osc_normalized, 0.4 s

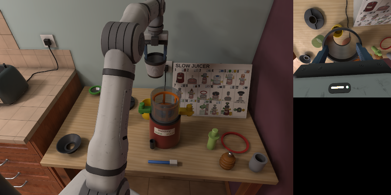R 656 192 375, 0 1 -100, 44 -90 -1, 77. Base. Camera -56 -226 816, 64 43 -64, 53 -85 -4

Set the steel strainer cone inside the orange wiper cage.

[-0.457, -0.440, 0.214, 0.000, 0.000, 0.000, -0.44, 0.000, 0.000, 0.000]
